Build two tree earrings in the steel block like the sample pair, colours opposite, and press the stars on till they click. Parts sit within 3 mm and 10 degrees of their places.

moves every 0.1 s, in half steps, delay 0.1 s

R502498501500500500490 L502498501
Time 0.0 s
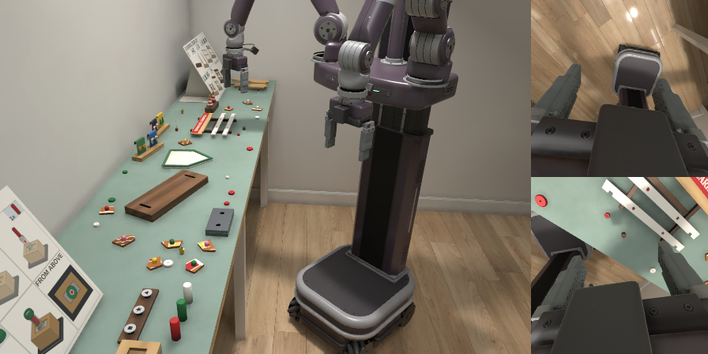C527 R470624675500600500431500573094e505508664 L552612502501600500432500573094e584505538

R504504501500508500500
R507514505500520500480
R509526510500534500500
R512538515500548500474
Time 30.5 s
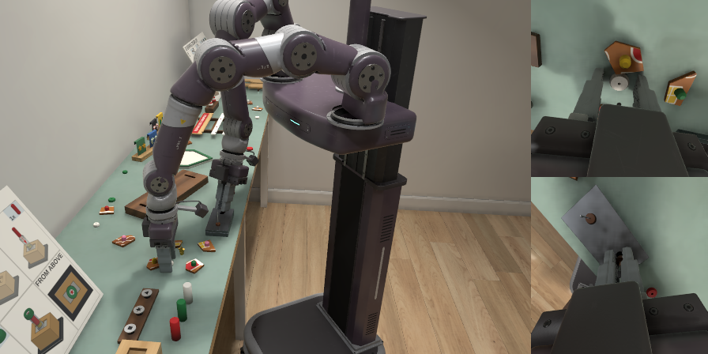C527 R472662511482594471415500552010e482538526 L445669461500600500496500600041e479552471

L502498502
hold
hold
hold
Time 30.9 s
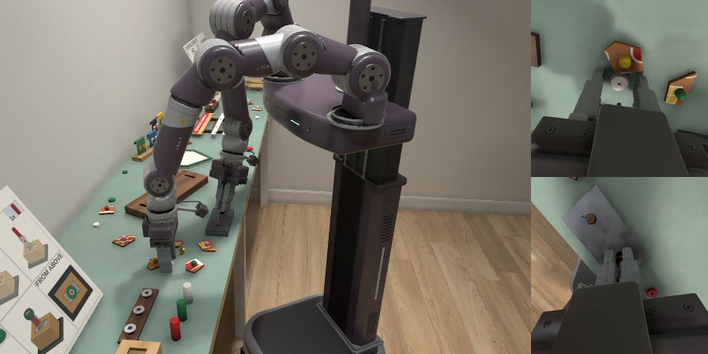C527 R472662511482594471415500552010e482539526 L445669461500600500496500600041e479552471

hold
hold
L502498500500500500460
hold
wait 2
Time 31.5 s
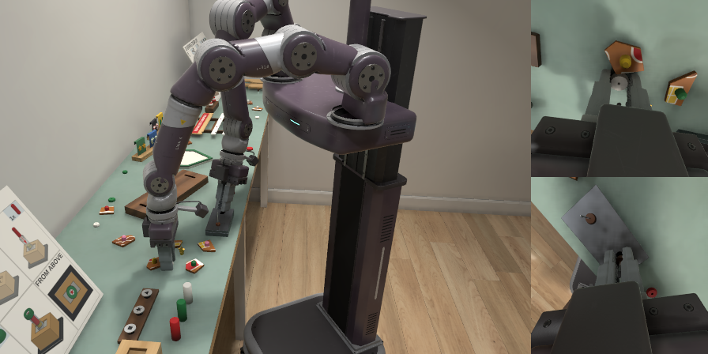C527 R472662511482594471415500552010e482538526 L445669461500600500496500600024e479552471

L502498502
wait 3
R502500502500500500513
hold
R502500500
hold
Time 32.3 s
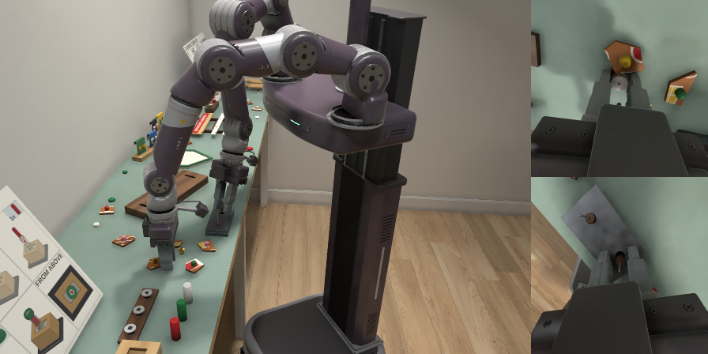C527 R472662511482594471415500552023e482539526 L445669461500600500496500600024e479552471

R500496502
R500476502
R500454502 L502494502
R492430506500504500500 L502478502
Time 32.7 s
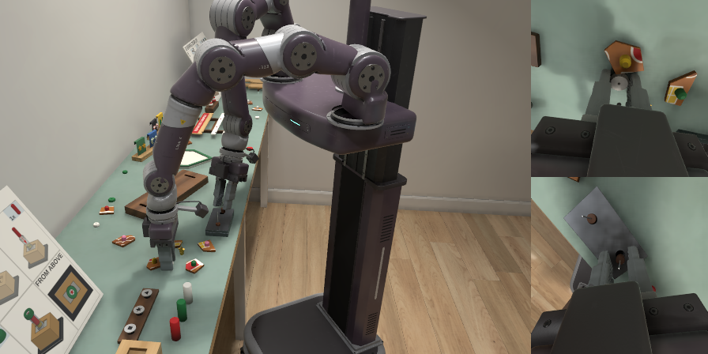C527 R472658511482594471415500552023e482537527 L445669461500600500496500600024e479552471

R479416519500512498503 L504458506
R450428550504526496500 L513438526500502500500
R423448579506542496503 L526426549500504500500
R414468601506550494500 L539430575500506500500
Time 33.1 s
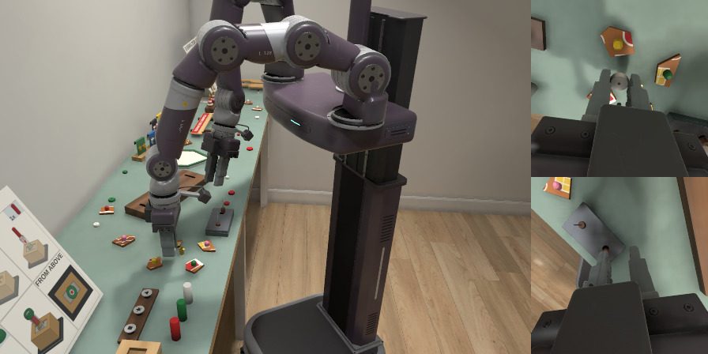C527 R464642519480595475423500564029e481521536 L447659465499600500497500600024e480543473

R420484615506554494503 L551442598500510498500
R432496624506556494500 L560456610500514498500
R447502630506556492503 L562470614502516498500
R461506635506556492500 L562484614502518498500
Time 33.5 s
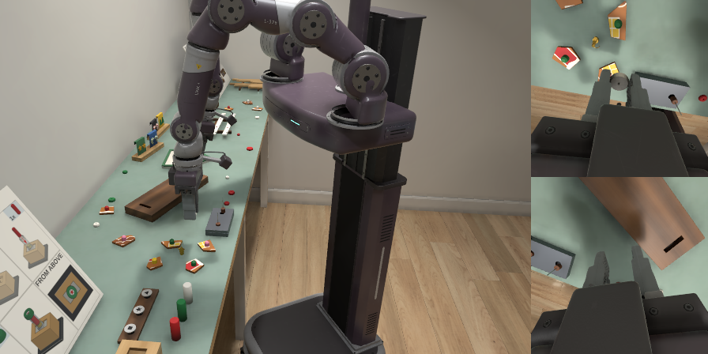C527 R448640541478596486450501587032e469516554 L457648483499600499504501600024e485527486

R473510637506556492500 L562496610502520498500
R489514636504556492500 L553514590502520500500
R505516638504558492505 L540526567502516500500
R521518637504558492500 L523530541502510500500
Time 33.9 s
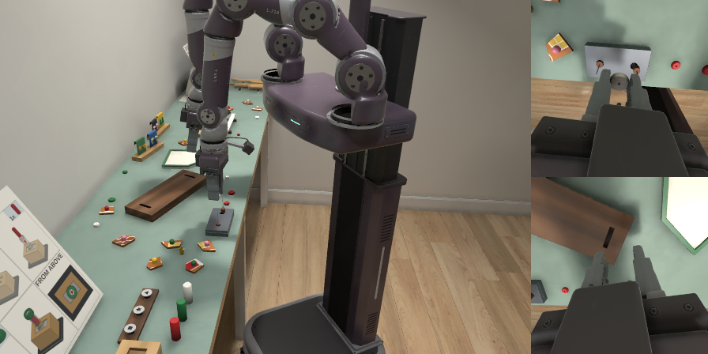C527 R442642575482598498495501600040e462517574 L470648508500600499520501598024e488523503

R535520633502558492500 L511528516
R550522624500558492500 L506516504
R562526620498558492500 L504504500500500500500
R574528613498558492500
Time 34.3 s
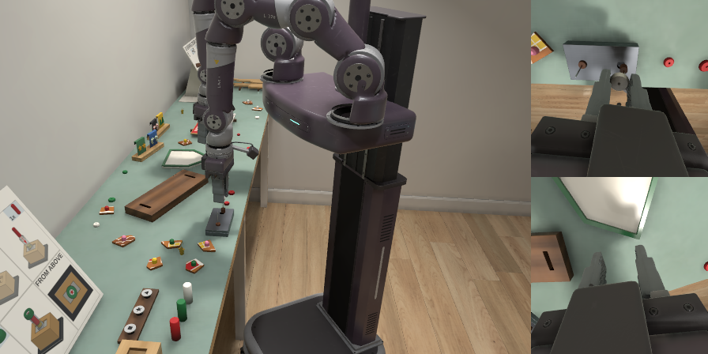C527 R450647603489599503538501592040e462521597 L472653512500600500523500597024e487527508

R586530605498560490500
R597532590496558490500
R601534578496556492500
R592532557496548494500 L502502498
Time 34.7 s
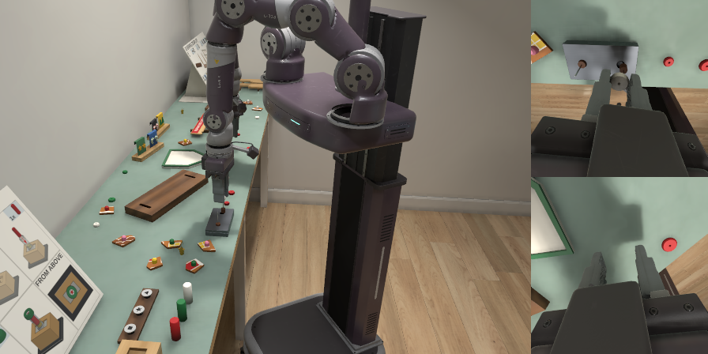C527 R467654624496600502570501571040e472527620 L472653512500600500523500597024e487527508

R577528537498540496500
R553524522500528496500
R532518511500516498500
R516510505
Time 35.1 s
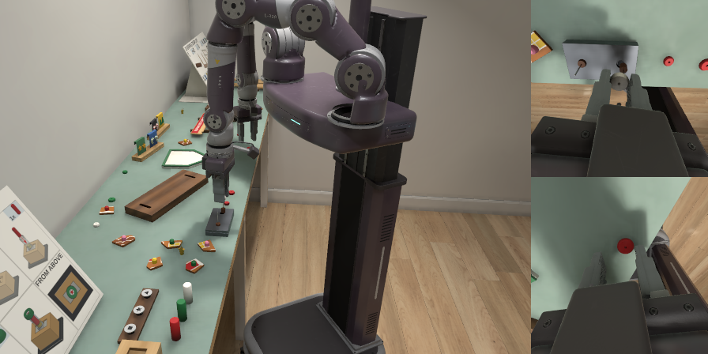C527 R483660634499600500588501547040e484533632 L473653512500600500523500597024e487528508

R504504498500502498500
R500500498
hold
hold
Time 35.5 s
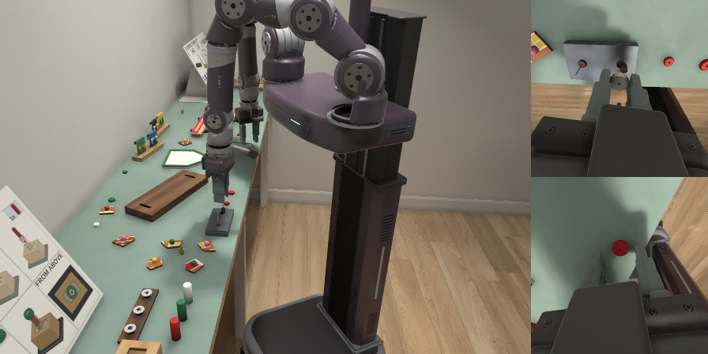C527 R485662634500600500590500544040e486535634 L473653512500600500523500597024e487528508

hold
R502498498
R502498496
hold
hold
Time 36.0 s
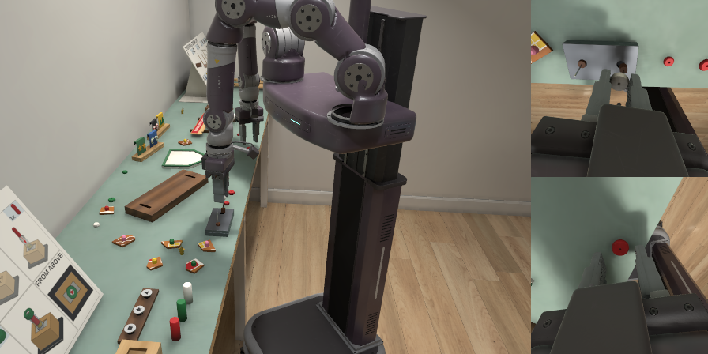C527 R485662634500600500590500544040e486535634 L473653512500600500523500597024e487528508

hold
L502504498
L502510500
L502512500
L502498498
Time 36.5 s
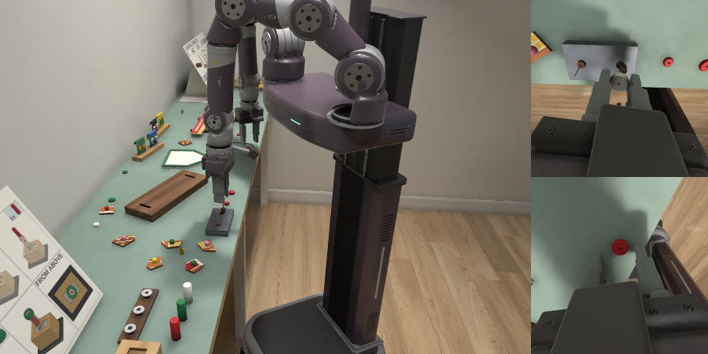C527 R485662634500600500590500544040e486535633 L473653512500600500523500597024e487528508

hold
hold
hold
hold
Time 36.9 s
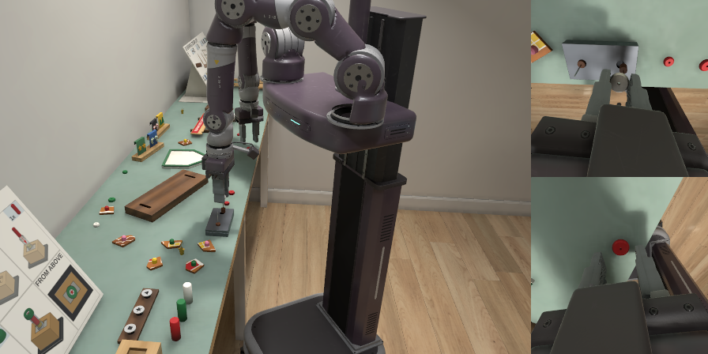C527 R485662634500600500590500544040e486535633 L473653512500600500523500597024e487528508

hold
R489488486500492500500 L502478496
R473476469500482500500 L500462486500496500500
R458472448500468500500 L498464450500484500500
R443472428500456500496 L495474414500472500500
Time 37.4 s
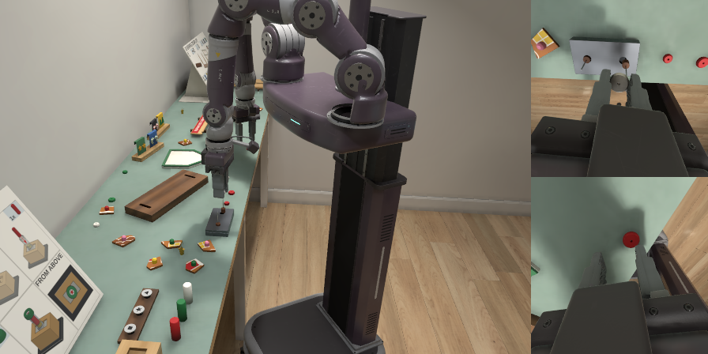C527 R481659629500600500585500553040e482533630 L473648509500600500520500598024e489524507

R433472406500444502500 L492484388500462500500
R434474390500438502500 L491492374500456498500
R440476382498432500497 L493500368498454498500
R450478378498430500495 L495506372498458500500
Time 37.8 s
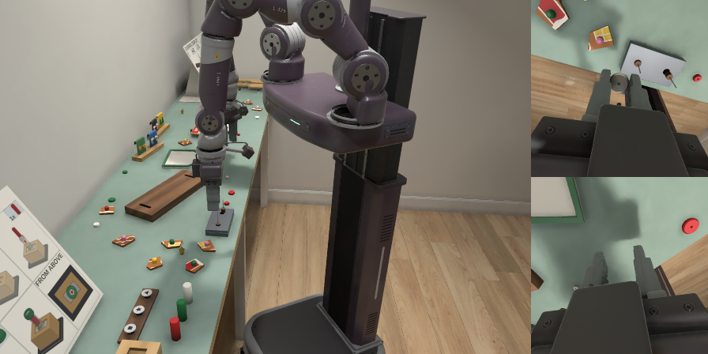C527 R466653607501600501554499584033e466527611 L470644485500600501491499600024e489520489

R460480375498430502500 L496510392498466502500
R468482373496430502500 L497516416498474500500
R479484371496430500500 L500520446498484500500
R485484367498430500497 L501522472498492500500
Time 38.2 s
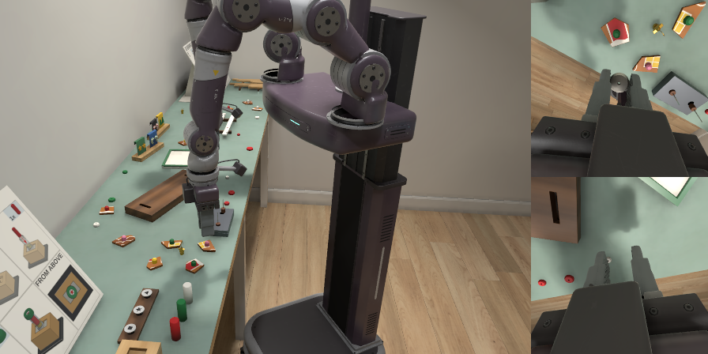C527 R457649579501600501504499600031e458523583 L469648463501600501467499595024e490524472

R495486366498434502500e512488378 Le498514494
R507488366496436500500 L502502500
R517488365496438500500
R525490367498440500500 L502500500
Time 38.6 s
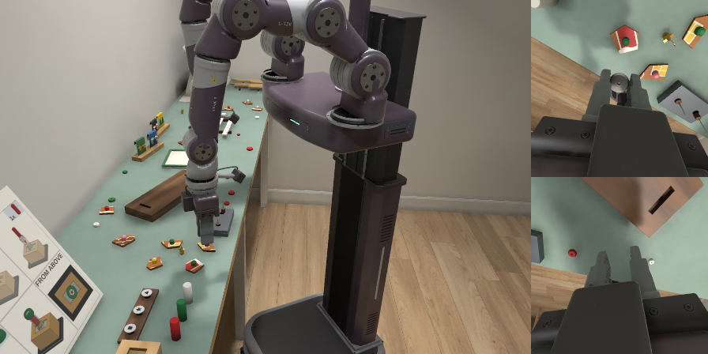C527 R457646549500600501455500590028e461520554 L469650461501600500466500594024e490527469

R537494369498444500500
R544500378498450502500
R548506394498456500500
R541510419498466500500 L502498502
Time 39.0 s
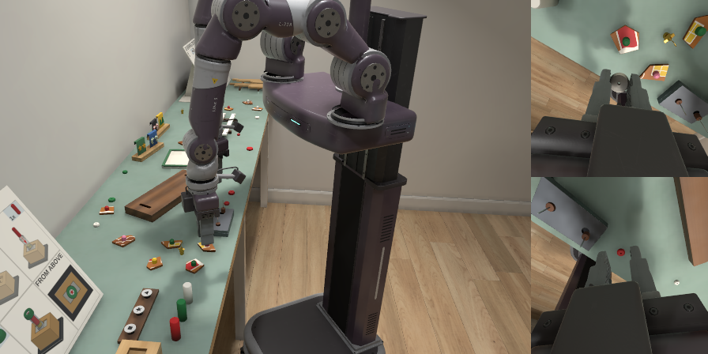C527 R466646521500600501424499564028e474520534 L469650461501600500466500594024e490527469

R530516449498480500500
R517518475498490500500
R508512490
hold
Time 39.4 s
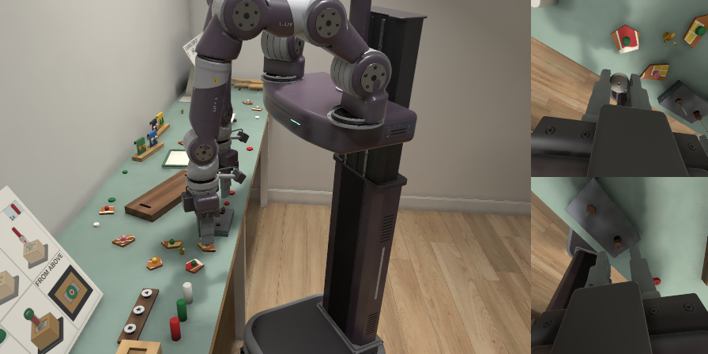C527 R471649511499600501416499554028e480524526 L469650461500600500466500594024e490527469

hold
hold
hold
hold
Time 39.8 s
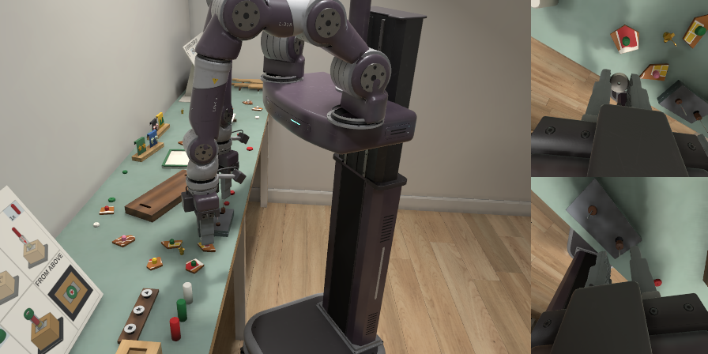C527 R472649511500600500415500553028e481525525 L469650461500600500466500594024e490527469

hold
R500500502
hold
R502498502
hold
R502500502
R502512502
R504526502500498500500
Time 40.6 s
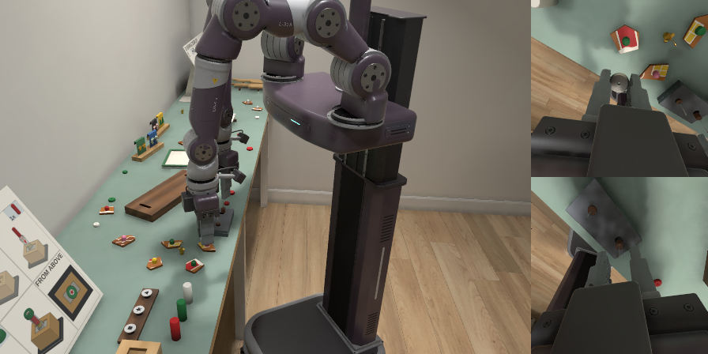C527 R471650511500600500415500553028e480525525 L469650461500600500466500594024e490527469

R506538504
R504544504
R504536504
R504522502
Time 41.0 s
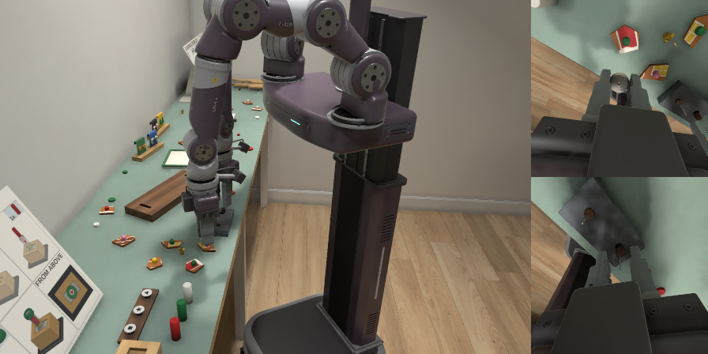C527 R472658511500600500415500553028e479533523 L469650461500600500466500594024e490527469

R502512500
R502506502
hold
R500500502500500500494
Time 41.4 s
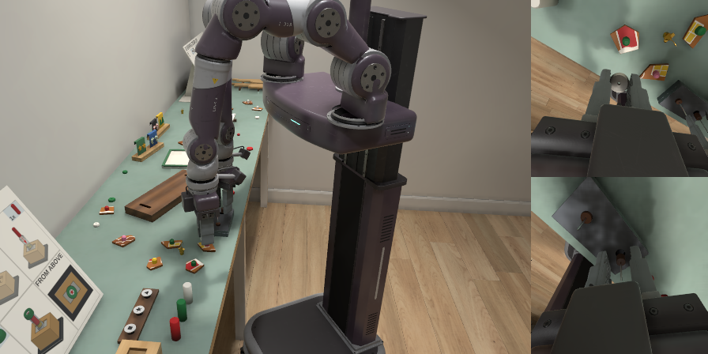C527 R472662511500600500415500553028e479536522 L469650461500600500466500594024e490527469

hold
hold
hold
hold
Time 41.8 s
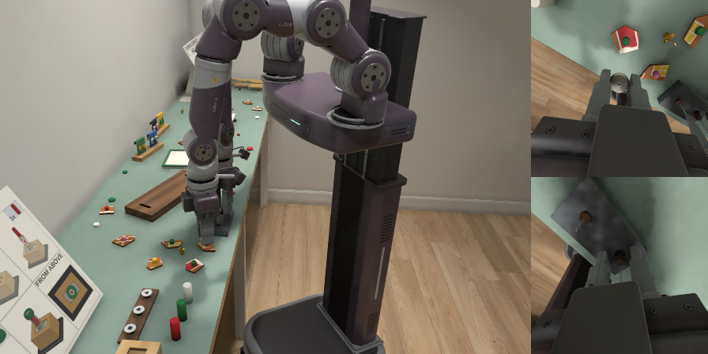C527 R472662511500600500415500553027e478536522 L469650461500600500466500594024e490527469

R502498502500500500494
hold
R502498502500500500494
hold
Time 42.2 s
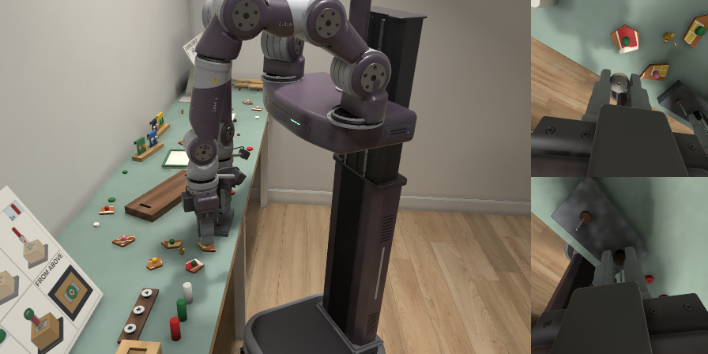C527 R472662511500600500415500553016e478536522 L469650461500600500466500594024e490527469

R502500500500500500497
hold
R500498502500500500497
hold
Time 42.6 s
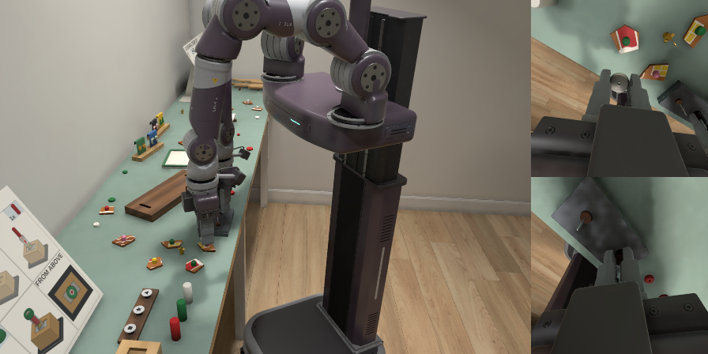C527 R472662511500600500415500553011e479536521 L469650461500600500466500594024e490527469

hold
R502496500
R498494498
R496496494
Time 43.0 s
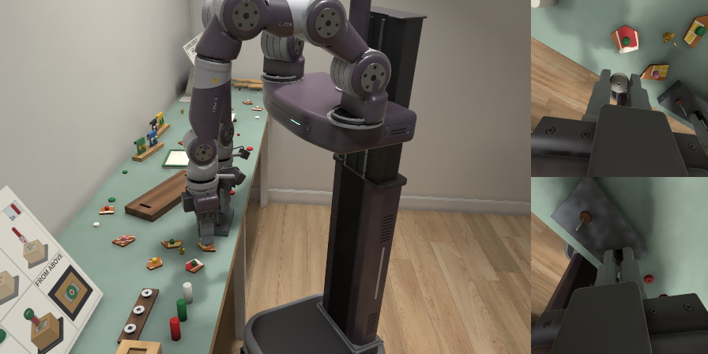C527 R472662511500600501415500553011e478536522 L469650461500600500466500594024e490527469

hold
hold
hold
R500500502498500500495
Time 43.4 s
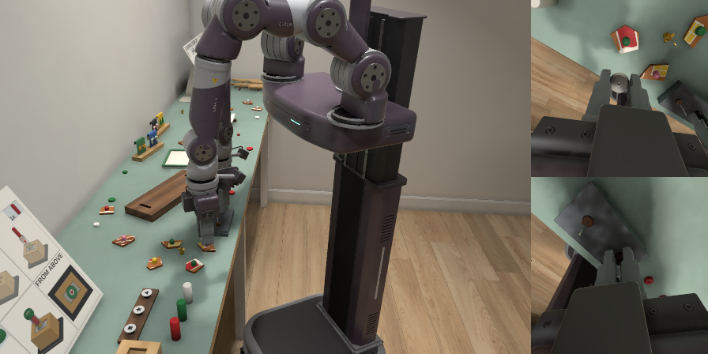C527 R472661510500600500415500553011e478536521 L469650461500600500466500594024e490527469

R498504504
R498506504
R500504502
R502498502
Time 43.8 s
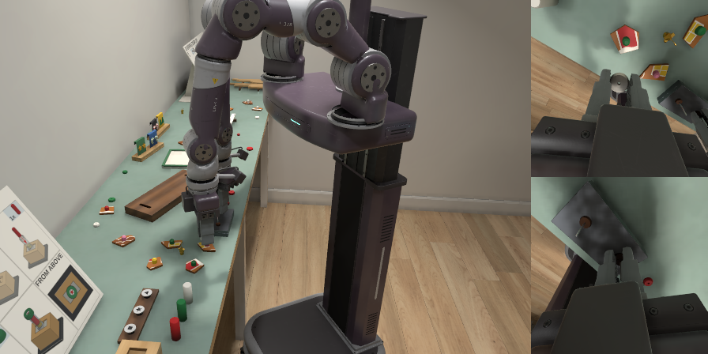C527 R471662510500600500415500553010e478536522 L469650461500600500466500594024e490527469

hold
hold
hold
hold
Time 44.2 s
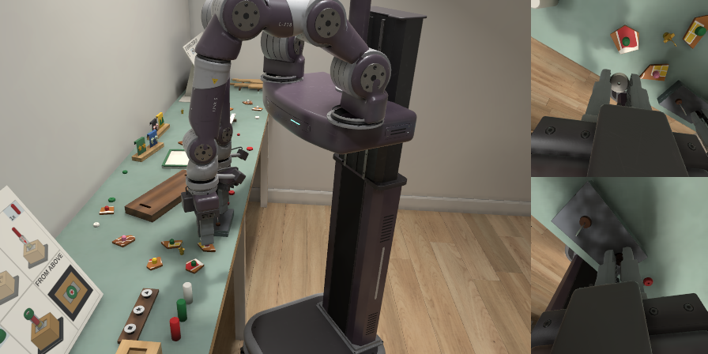C527 R471662511500600500415501553010e478536522 L469650461500600500466500594024e490527469

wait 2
R500498500
R502496498
R502498500
hold
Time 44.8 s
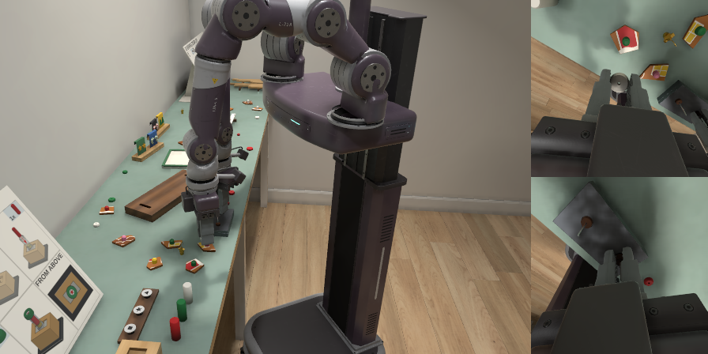C527 R471662510500600500415501553010e478536522 L469650461500600500466500594024e490527469

R500502502
R502504502
R502504502
R502504502
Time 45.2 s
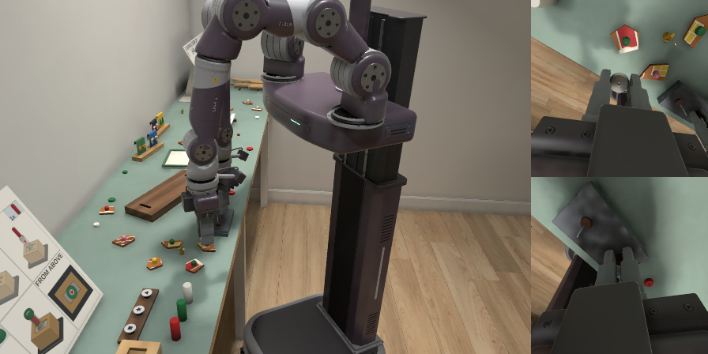C527 R471662510500600500415501553010e478537522 L469650461500600500466500594024e490527469

R500504500
R500504500
hold
hold
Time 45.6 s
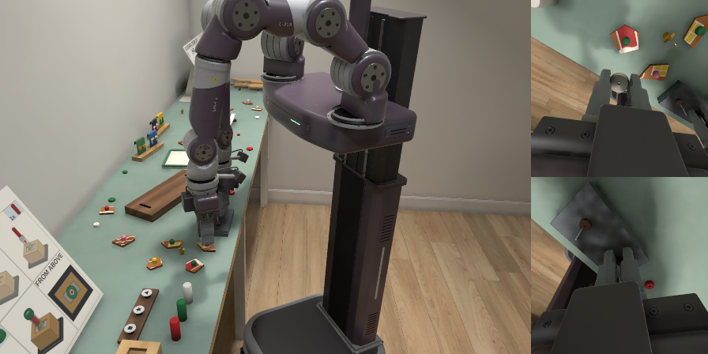C527 R471663510500600500415501553010e478538522 L469650461500600500466500594024e490527469

R502498502500500500513
hold
hold
R500486502
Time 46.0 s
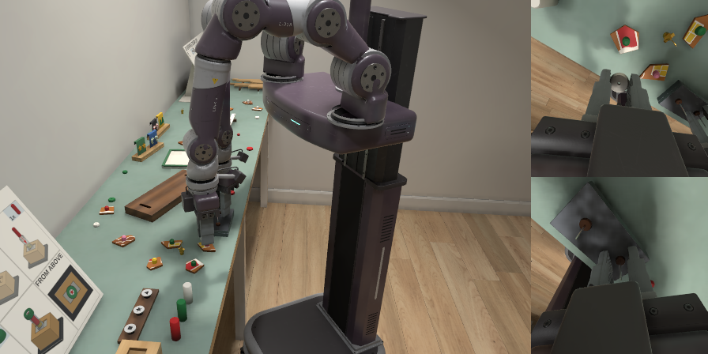C527 R471663510501600500415501553023e478538521 L469650461500600500466500594024e490527469

R500464502500500502500
R496440510500502502500
R487424524500508500504
R472432555502522500500 L502496514500504502500
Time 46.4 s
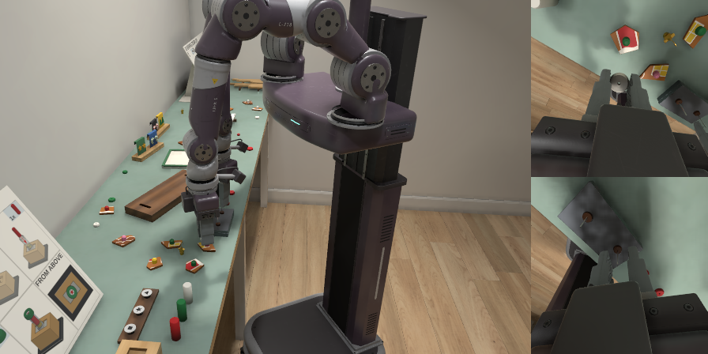C527 R470654512500600499416500554023e479531524 L469650461501600500466500594024e490527469

R455456592502536500506 L503496532498508504500
R450476620500548500500 L506494556496516508500
R453490632500554500503 L505494580496524512500
R463498635500556498500 L508494600497532516500
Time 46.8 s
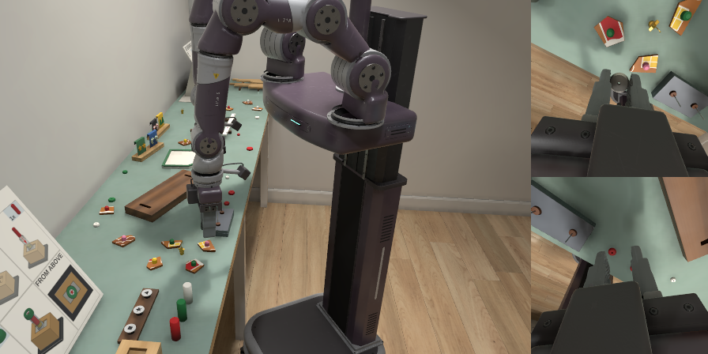C527 R462646529499600500431500572030e471520538 L469650467497600499472501596024e489525474

R475500635502558498503 L510494614497538518500
R485502636502560500500 L512496622497540518500
R495506634502564502503 L512498622501542518500
R507512634502566502500 L510502610503538518500
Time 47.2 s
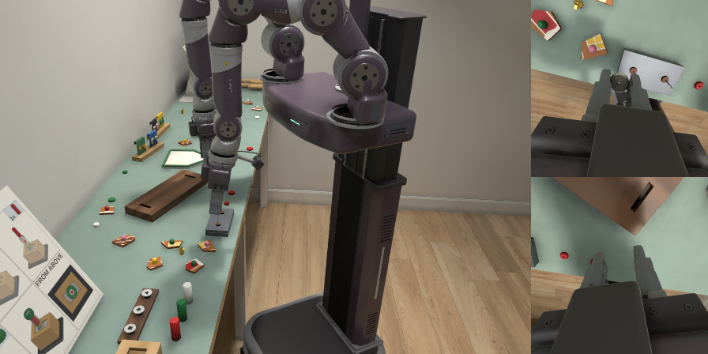C527 R455646563500600499474501597040e461520561 L471649495482598499503501600024e490523492

R519514633502568500500e490510564 L511510588503530514500e492514566
R527516627502570500500 L506514558504522510500
R536518625500570500500 L505520530504512506500
R548520622502570500500 L504516512
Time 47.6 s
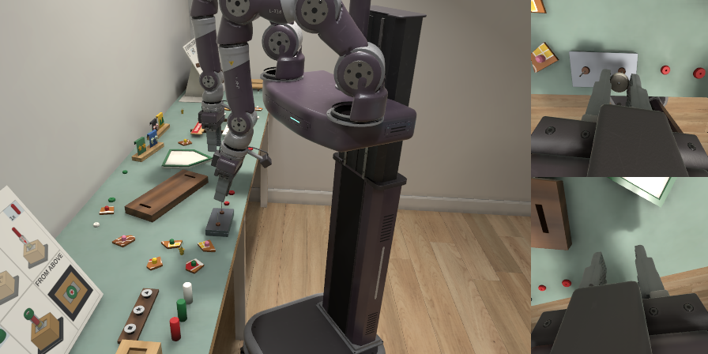C527 R459650593500600499526501597039e462522588 L472651512474596506523501597024e490526507

R554520618504568500500
R564524612504568500500 L504500498
R572528607502566500500
R571530593502558500500
